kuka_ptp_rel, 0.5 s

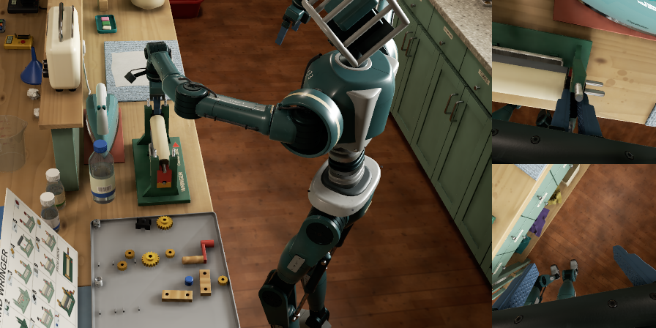R joints 132 75 -106 131 -78 93 -125, 356 -288 1193, 26 1 -96, 0 -100 -1, 110. L joints 90 18 -97 58 -86 84 -102, 590 127 1022, -1 0 -100, 61 -79 -1, 12. Torso joints 487. Base. Camera -415 1521 2286, 33 -68 -65, -86 -50 9

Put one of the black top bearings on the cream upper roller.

R: PTP_REL {A1 0.06, A2 -0.02, A3 0.03, A4 0.10, A5 0.04, A6 0.03, A7 0.11}
L: PTP_REL {A1 0.03, A2 0.15, A3 0.02, A4 0.47, A5 -0.10, A6 -0.26, A7 0.73}
L: GRIP(26.8)
